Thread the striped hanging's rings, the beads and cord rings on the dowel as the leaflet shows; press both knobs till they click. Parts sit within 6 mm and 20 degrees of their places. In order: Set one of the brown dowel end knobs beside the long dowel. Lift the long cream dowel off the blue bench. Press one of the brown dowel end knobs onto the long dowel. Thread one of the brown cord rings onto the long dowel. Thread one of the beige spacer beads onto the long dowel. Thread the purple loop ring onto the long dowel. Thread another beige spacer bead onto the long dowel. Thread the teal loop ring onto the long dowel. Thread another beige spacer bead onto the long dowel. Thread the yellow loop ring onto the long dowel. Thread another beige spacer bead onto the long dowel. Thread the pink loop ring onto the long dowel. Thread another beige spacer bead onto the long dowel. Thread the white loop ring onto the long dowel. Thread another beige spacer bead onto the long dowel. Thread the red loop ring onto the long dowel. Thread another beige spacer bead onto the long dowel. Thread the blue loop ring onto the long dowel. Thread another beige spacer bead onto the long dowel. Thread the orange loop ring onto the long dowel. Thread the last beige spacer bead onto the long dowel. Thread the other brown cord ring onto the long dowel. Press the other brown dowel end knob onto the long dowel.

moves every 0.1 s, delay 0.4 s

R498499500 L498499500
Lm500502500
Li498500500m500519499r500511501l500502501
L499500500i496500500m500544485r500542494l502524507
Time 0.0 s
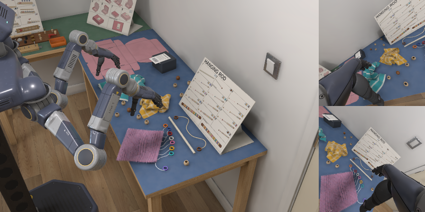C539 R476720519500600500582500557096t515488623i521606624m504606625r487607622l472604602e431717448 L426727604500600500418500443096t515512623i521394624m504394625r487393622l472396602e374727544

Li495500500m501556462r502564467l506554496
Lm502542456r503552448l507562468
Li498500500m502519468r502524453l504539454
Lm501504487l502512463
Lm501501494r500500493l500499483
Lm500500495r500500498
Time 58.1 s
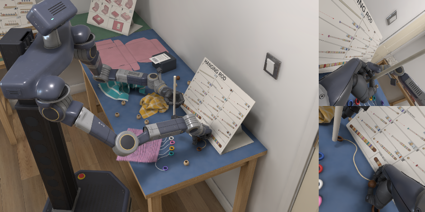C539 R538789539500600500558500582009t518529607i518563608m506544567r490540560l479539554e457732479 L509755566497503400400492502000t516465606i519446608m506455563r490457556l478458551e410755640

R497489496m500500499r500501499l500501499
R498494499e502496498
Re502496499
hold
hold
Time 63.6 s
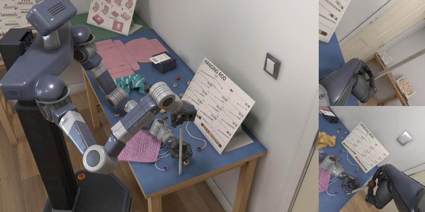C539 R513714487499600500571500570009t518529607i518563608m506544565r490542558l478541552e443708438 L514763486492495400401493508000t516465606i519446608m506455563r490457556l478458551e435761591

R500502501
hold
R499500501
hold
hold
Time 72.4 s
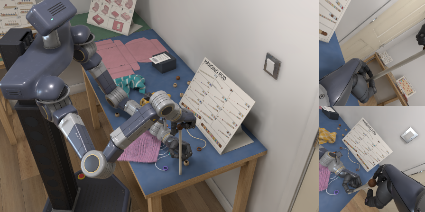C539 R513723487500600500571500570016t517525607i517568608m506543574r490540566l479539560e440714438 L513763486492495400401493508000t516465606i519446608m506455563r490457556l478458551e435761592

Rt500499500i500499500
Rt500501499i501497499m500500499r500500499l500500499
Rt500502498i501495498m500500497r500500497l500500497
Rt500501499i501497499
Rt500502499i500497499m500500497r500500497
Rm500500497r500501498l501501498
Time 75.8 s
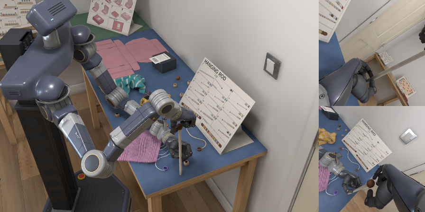C539 R513720487501600500571500570019t517523606i517571607m506544574r490540565l478539559e441713438 L514763486492495400401493508000t516465606i520446608m506455563r490457556l478458551e435761592

R493498503492496490500
R492502503490496488500
R493503504489495487500
R493505504489495487500
R492505504489495487500
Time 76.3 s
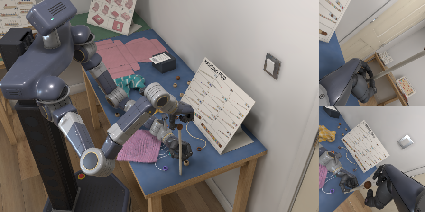C539 R512716488512599491568498573019t517523606i517571607m506544574r490540566l479539559e440711436 L514763486492495400401493508000t516465606i520446608m506455563r490457556l478458551e435761592

R492504504489495487500
R492505504490494487500
R492505503490494486500
R493505503489495486500e485511496
R493505504489495487500e485509496
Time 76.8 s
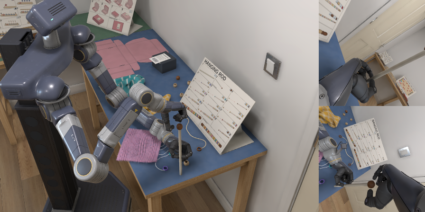C539 R509718489537589474560498580019t517523606i517571607m506544574r490540566l479539559e434715433 L514763486492495400401493508000t516465606i520446608m506455563r490457556l478458551e435761592

R493505504489495487500e485511497
R492506503489495487500
R492506503490495487500 Lt502487494i502514489
R493505503490495487500
R493506503489495487500
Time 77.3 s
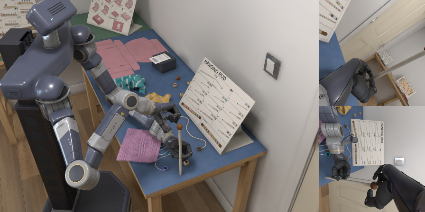C539 R507720490561570464552499586019t517523606i517571607m506544574r490540566l479539559e425722431 L514763486492495400401493508000t516465606i520446608m506455563r490457556l478458551e435760591

R494506502490495488500
R494505502491495489500
R495503502493496491500
R497502502495498494500
hold
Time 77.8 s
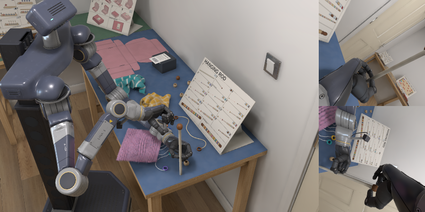C539 R504723490579545459544504590019t517523606i517571607m506544574r490540566l479539559e414731431 L514763486492495400401493508000t516465606i520446608m506455563r490457556l478458551e435761591

hold
hold
Rt500500501i500501502m500500501
Rt501495509i499508511m499501512r500500503l500500501
Rt502482516i501521517m498509531r499501525l501498514
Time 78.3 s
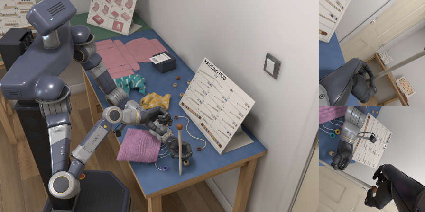C539 R503724491585534459541507591019t517523606i517571607m506544574r490540566l479539559e409735432 L514763486492495400401493508000t516465606i520446608m506455563r490457556l478458551e435761591

Rt499472516i503528514m498537547r497526551l499509538
Rt500471508i504522506m498559538r497555551l494539547
Rt498481501i504511501m499553519r499559530l492567527
Rt498491498i502506499r500539507l493556506
Rt498497499r500520498l498530493
Rl500508496
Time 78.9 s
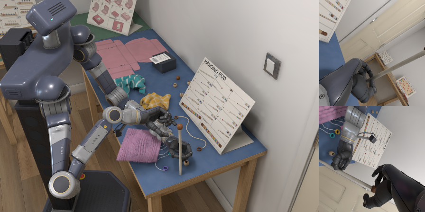C539 R503724491585534459541507591064t518501624i518597625m504563616r489549606l479539587e409735432 L514763486492495400401493508000t516465606i520446608m506455563r490457556l478458551e435761591

Rt518498499i501499500m500486501r500488501l499492504
Ri501486504m500483501r499483503l497486506
Rt518499499i501483504m500483501r499483502
Rt517500497i500483503m500484499r500484500l499492503
Rt517500496i500492501m500486499r501486499l501493501
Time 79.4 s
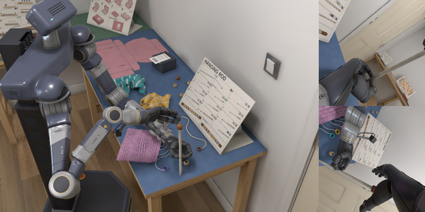C539 R503724491585534459541507591096t516488623i521606624m503605626r487605622l472603603e409735432 L514763486492495400401493508000t516465606i520446608m506455563r490457556l478458551e435761591

Rt517500496i500494500m500486499r501489498l501495501
Rt515500496i500495500r500493498
Rt511501497i500495500l501496500
Rt506501498i500495500r500498499
Ri500496499l501496500
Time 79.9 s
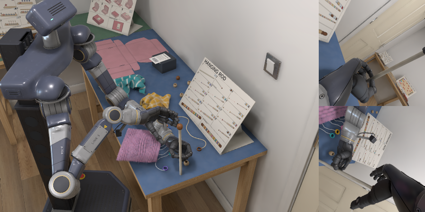C539 R503724491585534459541507591081t547486619i522586628m504578626r487577624l470585610e409735432 L514763486492495400401493508000t516465606i520446608m506455563r490457556l478458551e435761591

Rl501496500
Ri500497499l501496500
Ri500496499l501496499
R504502498499500499500i500495499l501497499
R514506494499499498500i499496499l501498499
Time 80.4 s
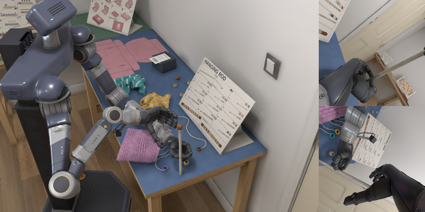C539 R503724491585534459541507591072t560487615i522578627m504572626r487572621l471578610e409735432 L514763486492495400401493508000t516465606i520446608m506455563r490457556l478458551e435761591

R522509491499499498500i499497499
R524510490499500498500
R522509490i500499499
R520508491
R517506492499499499500
R514505494
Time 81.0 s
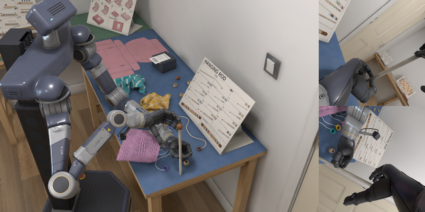C539 R510727487586532459540508591070t560487615i521572626m504572626r487572621l473574609e409736433 L514763486492495400401493508000t516465606i520446608m506455563r490457556l478458551e435761591

R511504495500500499500
R508502497
R504500499
hold
Lt503487494
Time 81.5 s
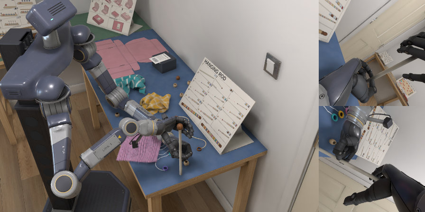C539 R520731483586530459540508591069t560487615i521571625m504572626r487572621l473574609e411734433 L514763486492495400401493508000t516465606i520446608m506455563r490457556l478458551e435761591

hold
R499500501
Ri501493501m500492501r499493502l499490501
Ri501484496m501485494r500485495l500486499
Ri501484496m501485494r500485495l501486498
Ri500485495m501485493r501485494l503487497
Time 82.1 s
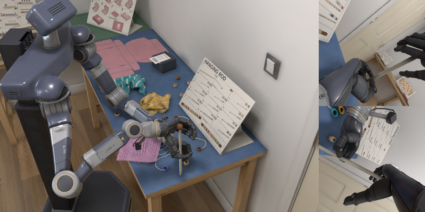C539 R522731482586530459540507591069t560487615i521571625m504572626r487572621l473574609e411734433 L514763486492495400401493508000t517465606i520446608m506455563r490457556l478458551e435761591

Ri499486493m501487492r502487493l504488496
Ri498486492m500487491r502487492l504488495
Ri498487492m500488491r502488492l505489494
Ri498489492m499489490r501489491l504490493
Ri499493493m498490489r502489490l504490493
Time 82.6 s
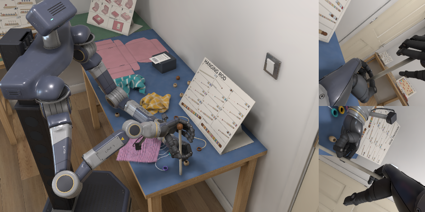C539 R522731482586530459540507591048t560487615i522550620m505550618r488551615l474554606e411734433 L514763486492495400401493508000t517465606i520446608m506455563r490457556l478458551e435761591

Ri499496495m501490489r501490490l504491492
Ri500497495m501492488r501491489l504491491
Ri500498496m502493489r501492489l504492491
Ri500498495m501496491r501493488l504493491
Ri500499496m500499493r501496490l505494490
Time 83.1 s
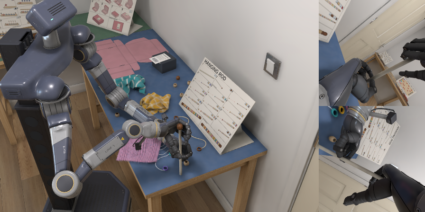C539 R522731482586530459540507591031t560487615i519533607m504533601r491533600l480537596e411734433 L514763486492495400401493508000t517465606i520446608m506455563r490457556l478458551e435761591

Ri500499496m500500495r500498493l505495490
Ri500499495m500501495r500500494l506496489
Ri500499495m500501495r499501496l506497490
Ri500499495m500501495r499502496l505499493
R499499501i500499495m500501495r499502497l504501495
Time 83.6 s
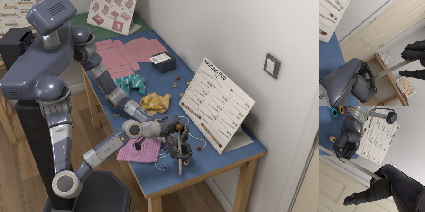C539 R522731482586530459540507591027t560487615i519531600m506527587r493523583l482526583e411734433 L513763486492495400401493508000t517465606i520446608m506455563r490457556l478458551e435761591

Ri500500495m500502495r499502497l504501497
Ri500500496m500502496r499502496
Ri500500496m500502496r499502496
Ri500500495m500502496r499502496
Rm500502496r499502496 Lt502493497i501508495
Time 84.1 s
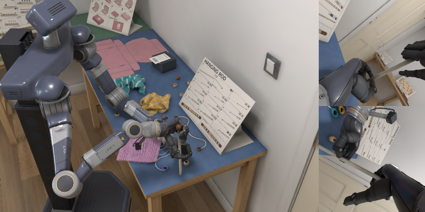C539 R522731482586530459540508591027t560487615i519529591m506529578r493525574l483524574e411734433 L513763485492495400401493508000t517465606i520446608m506455563r490457556l478458551e435761591

Ri500501496m500503496r499502496 Lt501500500i500501500
Ri500501496m500503497r499502496 Lt500502500i500499500
Ri500501496m500503497r499502496l503501499 Lt500503501i500497500
Ri500501496m500503497r499503496l503501498 Lt499504500i500496499
Ri500501496m500503496 Lt499507500i499490500m500501503r500501502l500501501
Ri500501496m500503497r499503497l503501498 Lt499510500i498486499m500501506r500504503l501503503
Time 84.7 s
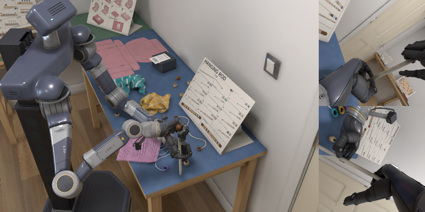C539 R522731482586530459540507591030t560487615i519530584m506533571r492529568l484524573e411734433 L513763486492496400401493508001t517466607i519445609m506455563r490457556l478458551e435761591

Ri500501496m500503497r499503497 Lt500507501i498488500r500501505l501502505
Ri500502496m500503497r499503497 Lt500504500m500500506r500501504
Ri500502496r499503497l503500498 Li499498500m500500506r500499505
Ri500502497r499503497 Lr500501505l500499503
Ri501502496r499503497
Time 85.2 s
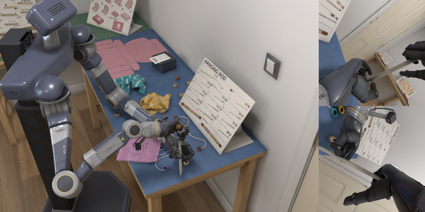C539 R522731482586530459540507591033t560487615i519532577m506538566r491533563l485524571e411734433 L514763486492495400401493508018t516477607i518431608m506456568r490460559l479461554e435761591

Rr499503497 L499499503r500500502l500500502
Ri501502497r499503498 L500499506r500500501l500500501
Ri500503497r499504498 L500500511
Ri500503497 L500500516l500500501
Ri500503497r498504499 L501500518
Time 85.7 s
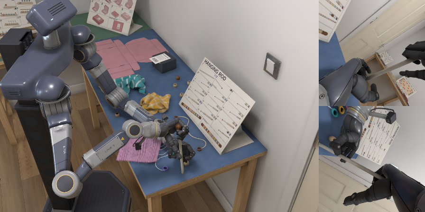C539 R522731482586530459540507591036t560487615i520535571m506540564r491536560l485524570e411734433 L514763486492495400401493508020t516478607i517429608m506456574r490460565l478460558e435761592

Ri500502497 L501500519
L500500516l501501501
L500499512
L500499507
hold
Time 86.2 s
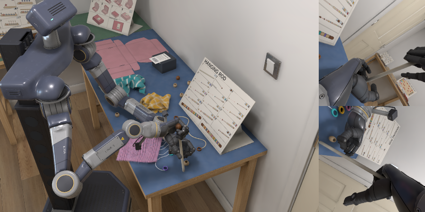C539 R522731482586530459540507591038t560487615i520539567m506540564r490537559l485524570e411734433 L514764494492496400401493508020t516478607i517429608m506456574r490460566l478460559e433762597

hold
hold
R499491501501500500500 L500490508e506497511
R499483502502500501500 L500482515501501500500e508495520
R500484502505500502500 L501483520503502498500e509494524
R502490502509501502500 L500489522506503496500e509493525
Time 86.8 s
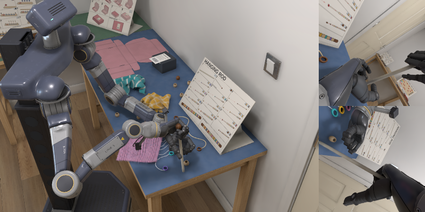C539 R522731482586530459540507591038t560487615i520540566m506540564r490537559l485524570e411734433 L514764497492495400401493508020t516478607i517429608m506456574r490460566l479461560e432762599

R503495501514501503500 L500497525510505494500e509491527
R503499501517501504500 L500503527513506492500e509489527
R504501500517502505500 L499506529514507491500
R504502501517502505500 L499506529515507491500
R503502501518501504500 L499507529515507492500
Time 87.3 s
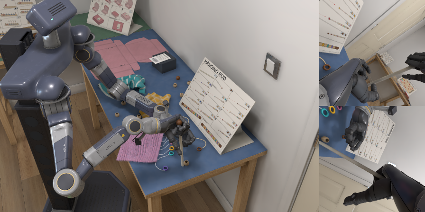C539 R523726482585537462541499591038t560487615i520540566m506540564r490537559l485524570e414731431 L515758506489503401401496511020t516478607i517429608m506456574r490460566l479461560e436759612

R503501501518501504500e500502501 L499507529515508492500
R504501500518501505500 L499506529515508491500
R504502501517501505500 L499506528515507491500e506486520
R504502500518502504500 L498507527515507491500e506485519
R503502500518502504500 L498507528514507491500e505486517
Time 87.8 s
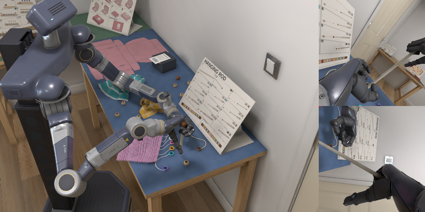C539 R525728483580555476545473585038t560487615i520540566m506540564r490537559l485524570e414733433 L514763521480532407403506523020t516478607i517429608m506456574r490460566l479461560e439753625

R503502500517501504500 L499506528514507491500
R504502500517501505500 L499506527515508492500
R504502500518501505500 L498507527515508492500
R503503500518501504500 L498508527515507491500
R503503500517502504500 L498507527515507491500
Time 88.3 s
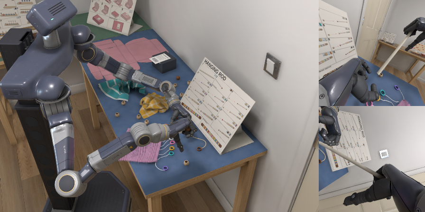C539 R527729484573568495550451571038t560487615i520540566m506540564r490537559l485524570e414736435 L514768537476559423409513539020t516478607i517429608m506456574r490460566l479461560e440746635

R504502500517502505500 L498507527515507491500e502486514
R504503501518501505500 L498508527515507491500e502486513
R504504500518501504500 L498508527515507492500e501487512
R507507501518502504500 L498507526514507492500e500488511
R511509502517502504500 L498508527514507491500e499488511
